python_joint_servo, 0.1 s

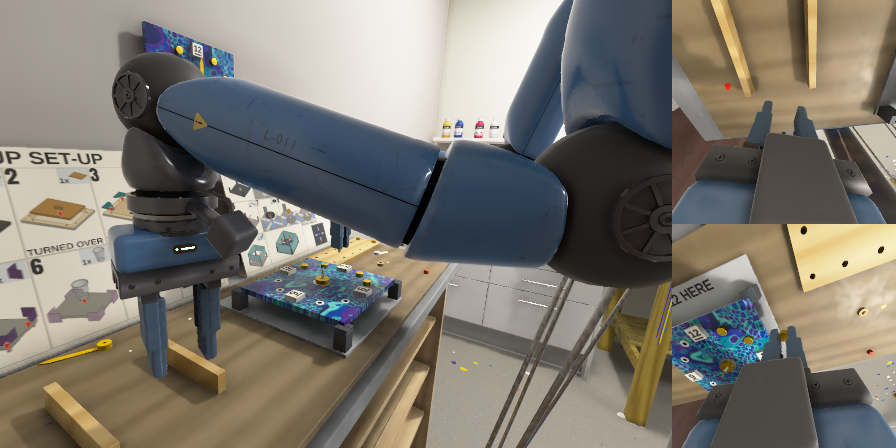R joints -11 8 96 0 -105 20, 479 -137 948, 0 -1 -100, -16 -99 1, 12. L joints 15 -3 110 0 -107 -34, 398 304 948, 0 0 -100, -32 -95 0, 34. Torso joints 816. Base. Camera 141 466 1136, 49 -85 -21, -86 -51 5
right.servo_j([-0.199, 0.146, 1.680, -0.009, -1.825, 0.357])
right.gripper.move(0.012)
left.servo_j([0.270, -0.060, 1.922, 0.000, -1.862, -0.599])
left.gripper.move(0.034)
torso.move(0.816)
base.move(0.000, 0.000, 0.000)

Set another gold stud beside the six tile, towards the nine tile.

right.servo_j([-0.333, 0.097, 1.748, 0.001, -1.842, 0.367])
right.gripper.move(0.000)
